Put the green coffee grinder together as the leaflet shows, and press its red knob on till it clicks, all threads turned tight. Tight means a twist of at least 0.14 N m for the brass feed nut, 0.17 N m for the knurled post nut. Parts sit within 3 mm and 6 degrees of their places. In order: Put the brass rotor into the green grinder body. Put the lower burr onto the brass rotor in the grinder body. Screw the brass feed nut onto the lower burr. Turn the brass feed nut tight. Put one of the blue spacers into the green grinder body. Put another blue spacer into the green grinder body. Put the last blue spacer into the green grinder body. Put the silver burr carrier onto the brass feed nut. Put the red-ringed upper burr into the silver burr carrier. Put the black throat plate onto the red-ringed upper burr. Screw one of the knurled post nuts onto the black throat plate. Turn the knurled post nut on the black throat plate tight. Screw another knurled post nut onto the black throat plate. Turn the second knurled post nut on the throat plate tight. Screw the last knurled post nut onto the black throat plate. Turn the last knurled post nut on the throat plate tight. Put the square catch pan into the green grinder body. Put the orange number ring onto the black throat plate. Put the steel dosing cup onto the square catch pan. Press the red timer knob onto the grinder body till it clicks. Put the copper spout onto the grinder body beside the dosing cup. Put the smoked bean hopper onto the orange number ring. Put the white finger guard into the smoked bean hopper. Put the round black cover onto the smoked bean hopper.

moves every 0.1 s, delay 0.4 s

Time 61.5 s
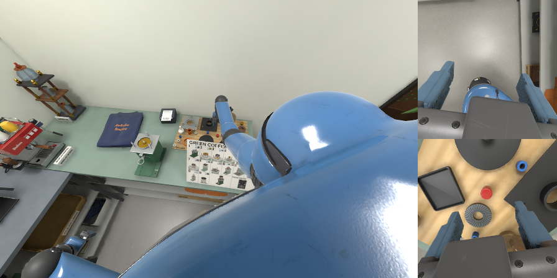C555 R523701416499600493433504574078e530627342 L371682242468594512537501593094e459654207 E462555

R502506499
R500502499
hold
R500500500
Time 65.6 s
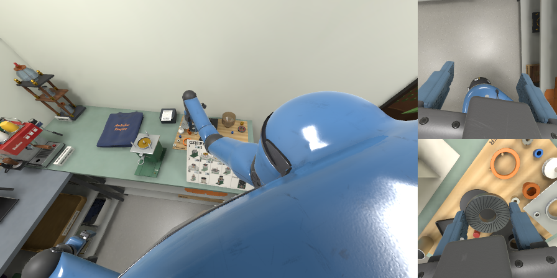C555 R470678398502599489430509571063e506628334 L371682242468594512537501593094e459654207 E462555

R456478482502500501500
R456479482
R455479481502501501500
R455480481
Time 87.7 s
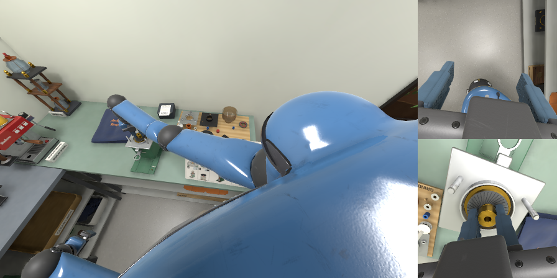C555 R401660369500600500408500460025e468602324 L371682242468594512537501593094e459654207 E462555

R500500500500548500500
R500500500500550500500
R501500500500550500500
R501500500500551500500
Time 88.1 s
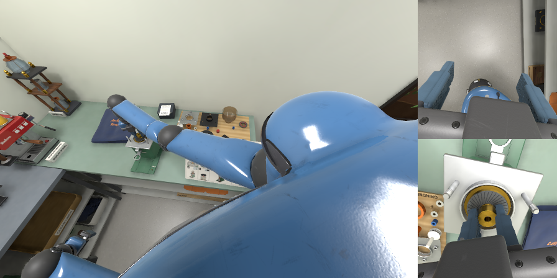C555 R402660369500600500400500491025e468602324 L371682242468594512537501593094e459654207 E462555

R501500500500551500500
R501500500500550500500
R501500500500550500500
R501500500500551500500
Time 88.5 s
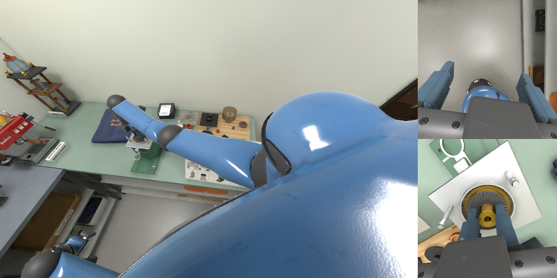C555 R402660369500600500423500563025e468602324 L371682242468594512537501593094e459654207 E462555

R501500500500551500500
R501500500500550501500
R501500500500550501500
R501500500500550500500
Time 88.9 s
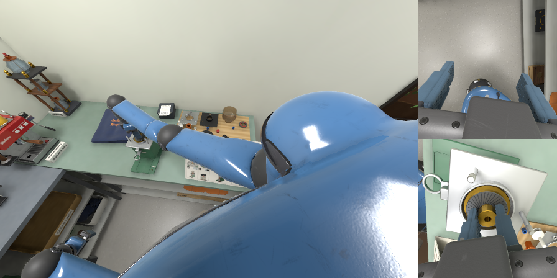C555 R402660369501600500489500599025e467601324 L371682242468594512537501593094e459654207 E462555

R500500500500550500500
R500500500500550500500
R501500500500551501500
R501500500500551501500
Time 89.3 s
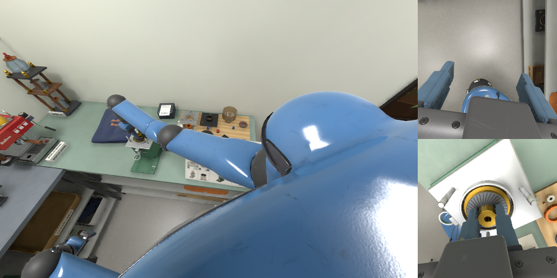C555 R402660369500600500562500579025e467601324 L371682242468594512537501593094e459654207 E462555

R501500500500550500500
R501500500500550500500
R500500500500550501500
R500500500500551501500
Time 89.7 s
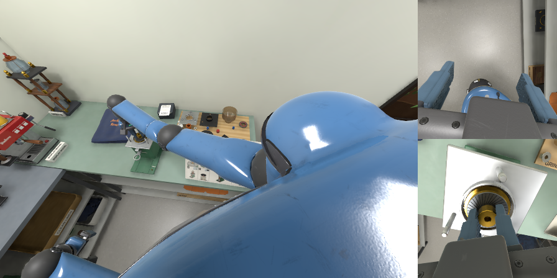C555 R402660369500600500599500513025e468602324 L371682242468594512537501593094e459654207 E462555

R500500500500551501500
R501500500500550501500
R501500500500550501500
R501500500500551500500
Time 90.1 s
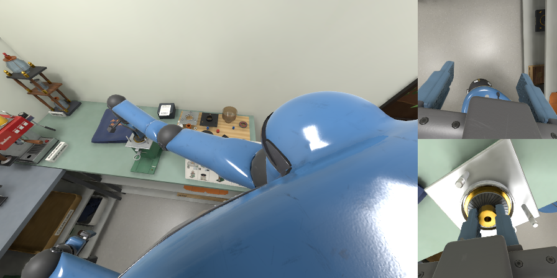C555 R401660369500600500580500440025e467601324 L371682242468594512537501593094e459654207 E462555

R500501500500551500500
R500501500500546501500
R501500500500529500500
R501500500500510500500
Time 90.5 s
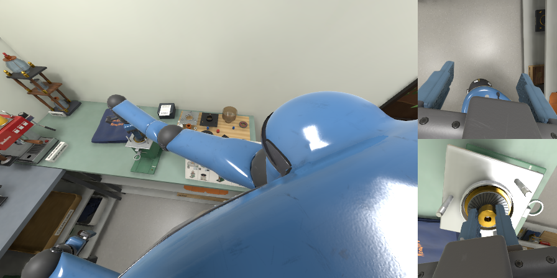C555 R402660369500600500514500401025e468601324 L371682242468594512537501593094e459654207 E462555

hold
hold
R501500500500500500510
hold
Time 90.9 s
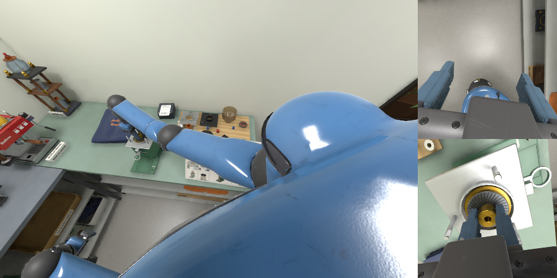C555 R402660369500600500470500405025e468602324 L371682242468594512537501593094e459654207 E462555

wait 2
R500500500
hold
R500499500500488500500
R500500500500467500500
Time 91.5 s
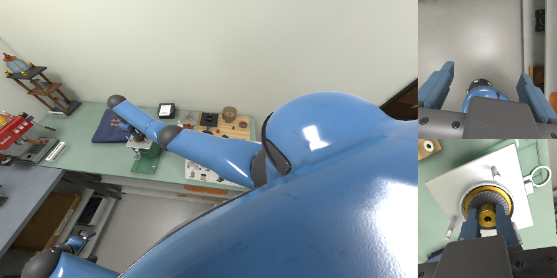C555 R402661369500600500470500405034e468602324 L371682242468594512537501593094e459654207 E462555

R500500500500453500500
R500499500500450500500
R500500500500449500500
R500500499500449500500
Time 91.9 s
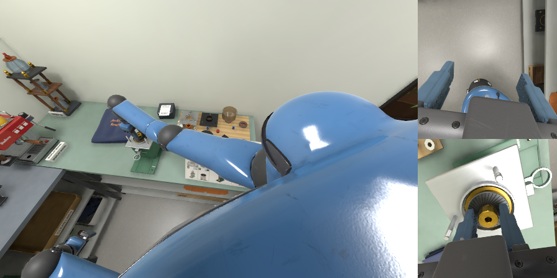C555 R402661369500600500484500401035e467602324 L371682242468594512537501593094e459654207 E462555

R500500499500449500500
R500500500500449500500
R501499500500449500500
R501499500500449500500
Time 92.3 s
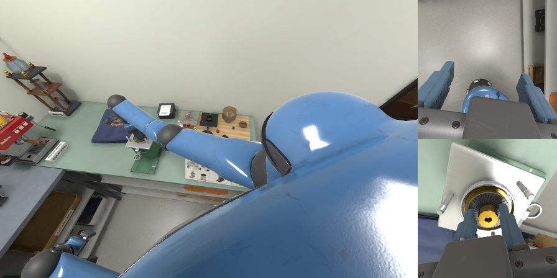C555 R401661370500600500558500418035e467601324 L371682242468594512537501593094e459654207 E462555

R500500500500449500500
R500500500500449500500
R500500500500449500500
R500500500500449500500
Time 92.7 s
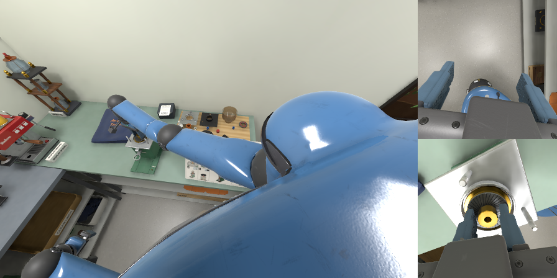C555 R402660369500600500599500483035e467601324 L371682242468594512537501593094e459654207 E462555

R500499500500449500500
R500499500500449500500
R501499500500449500500
R501500500501449500500
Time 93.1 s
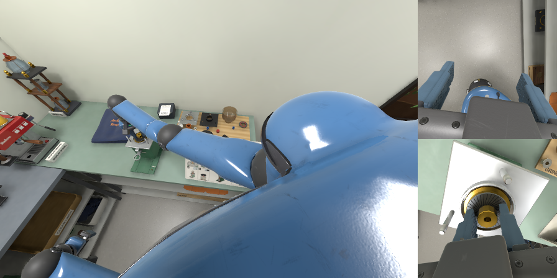C555 R401661369500600500582500558035e467601324 L371682242468594512537501593094e459654207 E462555

R500500500501449500500
R500500499500449500500
R500499499500449500500
R500500500500450500500
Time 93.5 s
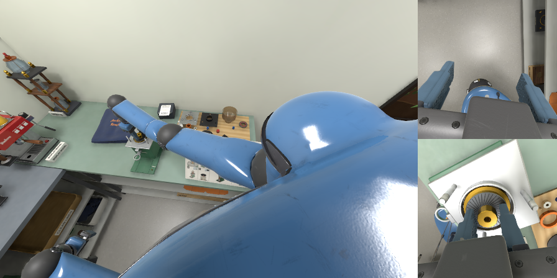C555 R402660370500600500517500599035e467601324 L371682242468594512537501593094e459654207 E462555

R500500500500450500500
R500499500500449500500
R501500500500449500500
R500500500501449500500
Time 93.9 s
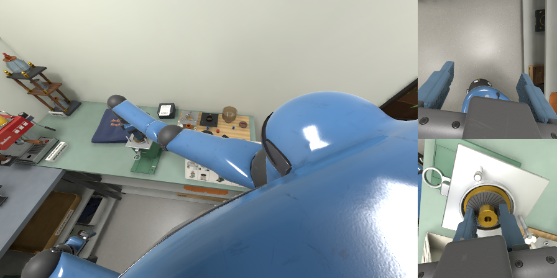C555 R402661369500600500442500582035e467602324 L371682242468594512537501593094e459654207 E462555

R500500500501449500500
R500499500500449500500
R500499500500461500500
R500499500500482500500
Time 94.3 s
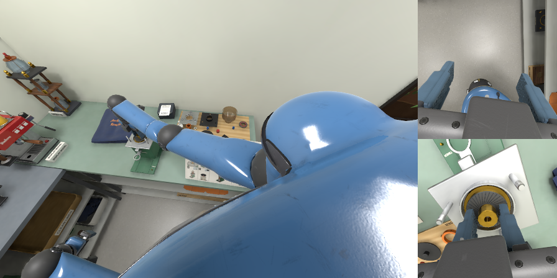C555 R402661369500600500402500517035e467602324 L371682242468594512537501593094e459654207 E462555

R500500499500495500500
hold
R501500500500500500484
hold
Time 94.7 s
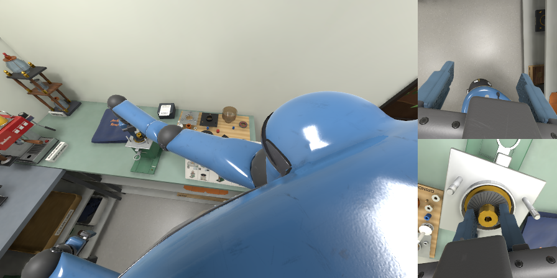C555 R401661370500600500411500455035e467602324 L371682242468594512537501593094e459654207 E462555

hold
hold
hold
hold
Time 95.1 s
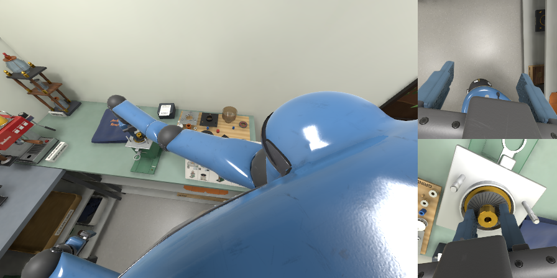C555 R402661369500600500412500453034e468602324 L371682242468594512537501593094e459654207 E462555

R500500500500512500492
R500500500500533500500
R500500500500547500500
R501500500500551500500
R501500500500551500500
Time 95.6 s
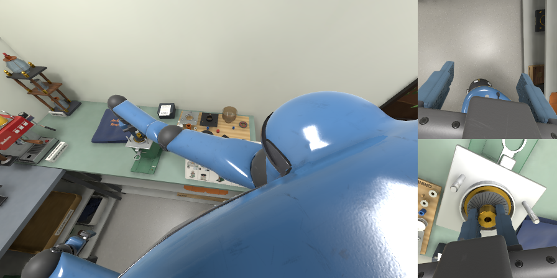C555 R402661369500600500410500455025e468602324 L371682242468594512537501593094e459654207 E462555

R501500500500550500500
R501500500500551500500
R501500500500551500500
R501500500500551500500
